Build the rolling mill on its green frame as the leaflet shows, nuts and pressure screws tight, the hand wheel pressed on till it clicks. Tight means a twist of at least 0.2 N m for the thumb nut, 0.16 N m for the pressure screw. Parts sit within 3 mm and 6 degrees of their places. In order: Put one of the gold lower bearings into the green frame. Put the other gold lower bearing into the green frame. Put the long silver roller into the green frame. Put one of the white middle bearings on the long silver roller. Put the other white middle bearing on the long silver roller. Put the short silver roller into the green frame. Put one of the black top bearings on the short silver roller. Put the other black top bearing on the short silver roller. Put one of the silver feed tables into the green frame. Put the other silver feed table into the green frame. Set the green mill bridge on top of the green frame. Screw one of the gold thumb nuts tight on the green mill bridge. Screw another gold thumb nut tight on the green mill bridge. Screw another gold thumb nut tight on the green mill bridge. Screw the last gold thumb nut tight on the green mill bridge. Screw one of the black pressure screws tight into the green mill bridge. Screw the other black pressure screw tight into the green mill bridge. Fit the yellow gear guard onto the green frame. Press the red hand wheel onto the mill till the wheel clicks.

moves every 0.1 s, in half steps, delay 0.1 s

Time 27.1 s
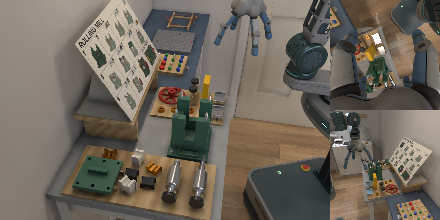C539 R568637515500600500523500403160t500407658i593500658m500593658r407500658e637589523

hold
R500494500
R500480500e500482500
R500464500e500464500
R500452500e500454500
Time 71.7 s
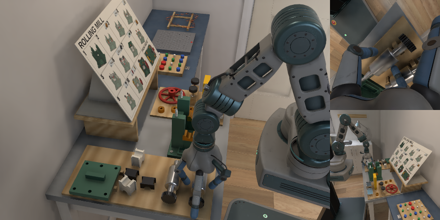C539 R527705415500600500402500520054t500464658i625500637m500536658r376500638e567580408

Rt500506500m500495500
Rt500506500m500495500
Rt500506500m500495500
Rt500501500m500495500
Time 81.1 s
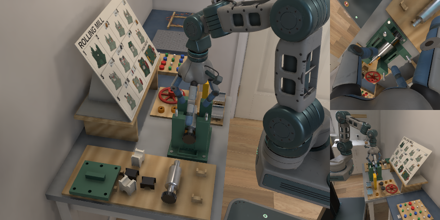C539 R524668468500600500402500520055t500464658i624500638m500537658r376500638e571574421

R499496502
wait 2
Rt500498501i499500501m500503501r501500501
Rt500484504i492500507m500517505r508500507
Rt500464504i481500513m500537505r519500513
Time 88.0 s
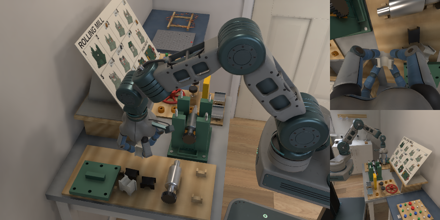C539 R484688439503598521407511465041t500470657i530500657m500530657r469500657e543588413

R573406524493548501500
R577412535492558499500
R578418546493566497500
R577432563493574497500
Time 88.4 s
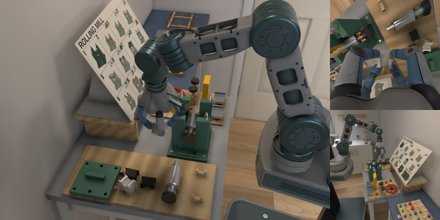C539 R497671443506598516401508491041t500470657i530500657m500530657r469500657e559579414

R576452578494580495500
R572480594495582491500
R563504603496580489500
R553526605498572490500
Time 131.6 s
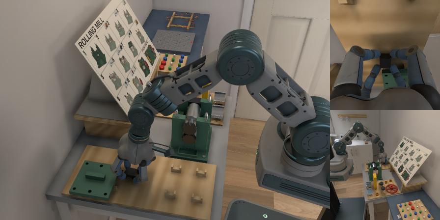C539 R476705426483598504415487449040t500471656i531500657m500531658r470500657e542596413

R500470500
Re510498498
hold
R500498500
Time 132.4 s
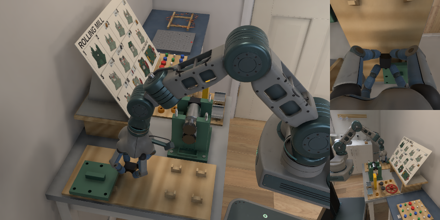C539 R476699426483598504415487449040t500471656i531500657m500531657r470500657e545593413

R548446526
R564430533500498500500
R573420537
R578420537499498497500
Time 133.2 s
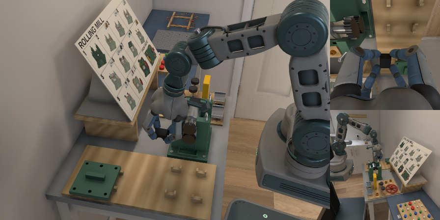C539 R502673439482598503416487447040t500471656i531500657m500531657r470500657e574577413

R583474564499496497500
R573502571499496497500e525496507
R552522559
R532526541501498498500
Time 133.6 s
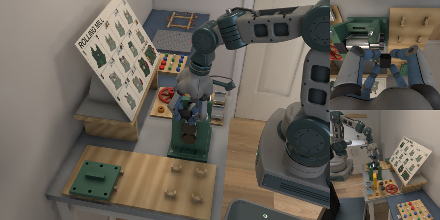C539 R519666451482598502418487444040t500471656i531500657m500530657r470500657e585574411

R512518521
R503506508
hold
hold
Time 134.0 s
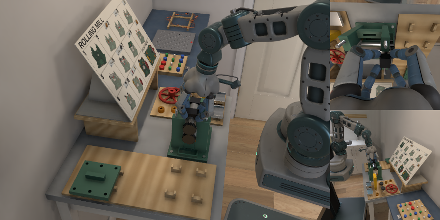C539 R523670457483599502419487443040t500471656i531500657m500530657r470500657e584575414

hold
R500504500
R500510500
R500514500497498501500
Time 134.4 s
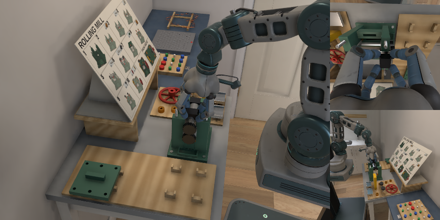C539 R523671457483599503419488443040t500471656i531500657m500530657r470500657e584575414

R500516500
R499518502
R500520500
R500514500i488501496m501486494r511501496
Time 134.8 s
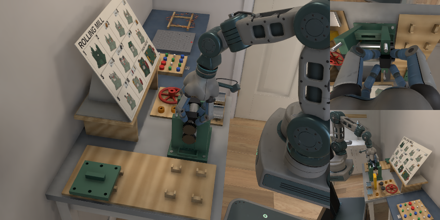C539 R523674457483599501419487443040t500471656i531500657m500530657r470500657e582575415

hold
hold
Rt500504499i491501497m501490496r508501497
Rt500501500i497500499m500497499r503500499
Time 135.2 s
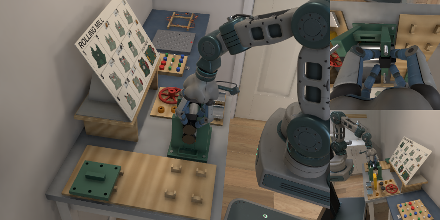C539 R523676457483599501419487443040t500471656i531500657m500530657r470500657e581575416

Rt500499500i501500500m500501500r499500500
Rt500497500i503500500m500503500r497500500
Rt500497500i503500500m500503500r497500500
hold
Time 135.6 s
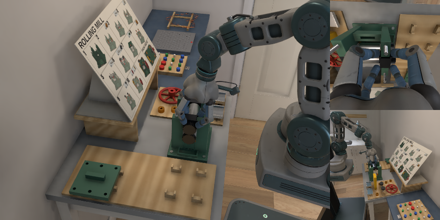C539 R523676457483598501419487443045t500469657i533500657m500533657r467500657e581575416

Rt500498500m500502500
Rt500498500i501500500r499500500
R500498500t500498500i501500500r499500500
R500482500i501500500m500501500r498500500
R500462500t500499500
R500452500
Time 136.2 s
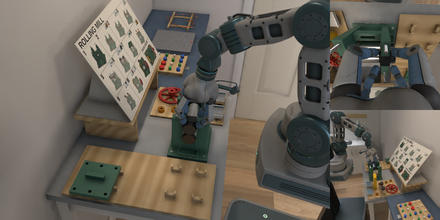C539 R523675457483598501419487443051t500465657i535500657m500535658r465500657e582575415

R500454500
R500472500
hold
hold
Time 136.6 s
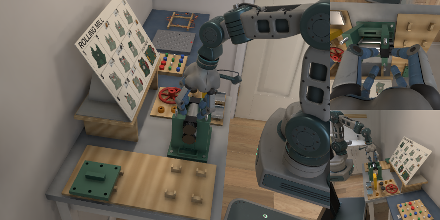C539 R523666457483598502419487443052t500465657i535500657m500536658r464500657e585574412

hold
R504486520497516501500t500491500i509500500m500508500r492500500
R510472540495536502500
R525462562489562504500i507500500
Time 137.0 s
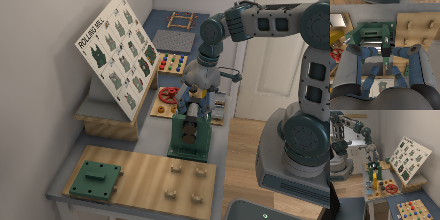C539 R523664459482598502415486450061t500460657i539500657m500539658r460500657e584574413

R540460573484584506500
R554466579481594507500
R567480581481596507500
R577494583481598507500e459498519
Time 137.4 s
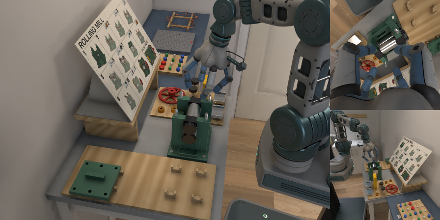C539 R533656475479598503403479509069t500456657i544500657m500544658r456500657e582573414

R580506585479598508500e443498534
R579524588477596507500e442500560
R576538589477596507500e455500585
R568556588476594509500
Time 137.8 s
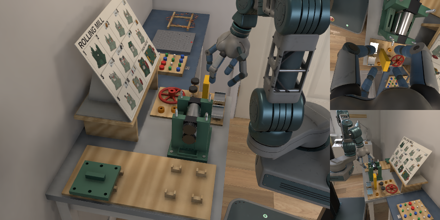C539 R549659492476597504435481574069t500456657i544500657m500544658r456500657e572573421

R557570587479590508500
R541584584481580507500
R525592580484570506500
R512598571487556505500
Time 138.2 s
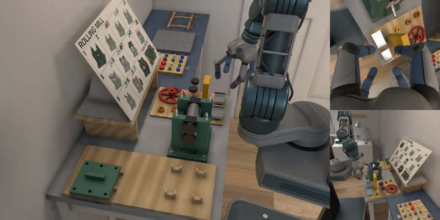C539 R560675510472596504492493599069t500456657i544500657m500544658r456500657e570574445

R503598561489542504500
R498582539495524502500
R496560518500510500500
R498532504
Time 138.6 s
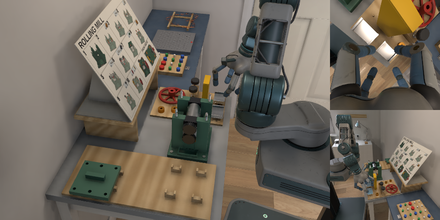C539 R561693521471596504519501598069t500456657i544500657m500544658r456500657e574580467

hold
hold
hold
R497512501
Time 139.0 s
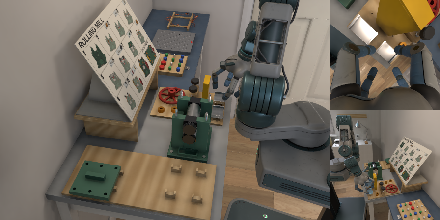C539 R561696521471596506520500598069t500456657i544500657m500544658r456500657e574581470

R499524502
R499528502
R500526500
R500524500
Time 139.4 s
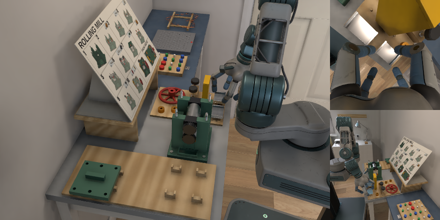C539 R561701522471596506520500598069t500456657i544500657m500544658r456500657e575583473

R500520500
R500510500
hold
hold
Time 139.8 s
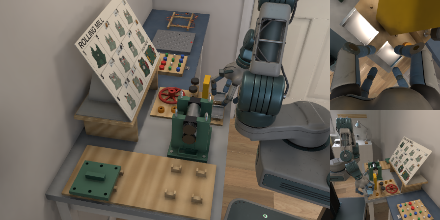C539 R561704522471596506519500598069t500456657i544500657m500544658r456500657e575585475

R500500500t500511501i489500500m500495500r510500501
hold
Rt500505500i495500500m500495500r505500500
Rt500502499i499500500m500497499r501500499
Rt500507497i492500497m500487496r509500496
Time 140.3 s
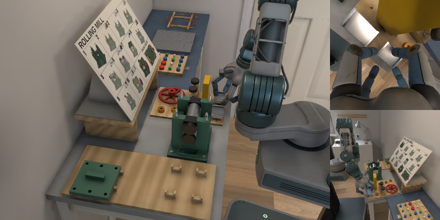C539 R561704522471596506519500598061t500462658i536500657m500542658r464500658e575584475

Rt500514495i482500493m500478493r519500493
Rt500518493i478500490m500473490r523500491
Rt500517494i484500493r515500494
Rt500517494i492500497m500472490
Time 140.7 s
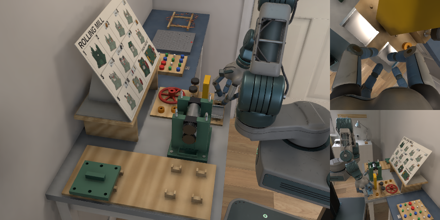C539 R561704522471596506519500598058t500464657i518500650m500541658r483500650e575585475

Ri498500500
hold
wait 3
R500486500
R500472500
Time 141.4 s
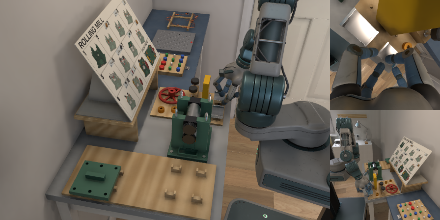C539 R561704522471596506519500598058t500464657i514500649m500541658r487500649e575585475

R500464500
R500466500
R500478500
hold
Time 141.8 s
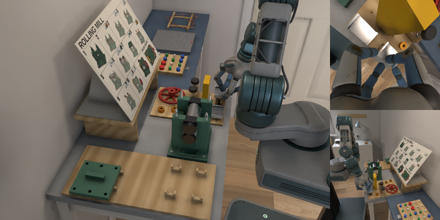C539 R561697522471596506519500598058t500464657i514500649m500541658r487500649e574582471

hold
hold
R498478495503494499500
R495452487503484497500
R490420478507472494500
